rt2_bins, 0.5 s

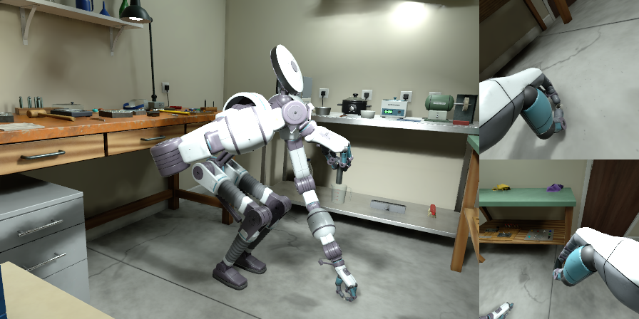R 636 -333 819, 6 52 -85, 99 -11 0, 3, tips 22 44 153, 23 79 154, 9 56 79. L 586 153 4, 5 -2 -100, -96 28 -5, 5, tips 24 -38 133, 27 -72 135, 9 -55 82. Base. Camera 1001 -1444 1069, -57 80 -21, 81 59 4

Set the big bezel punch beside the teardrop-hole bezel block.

0 128 128 128 128 128 128 255 127 128 128 128 128 128 128 128 128 128 128 140 128 128 128 255 128 128 128 128 128 128 128 128 128 128 128 128
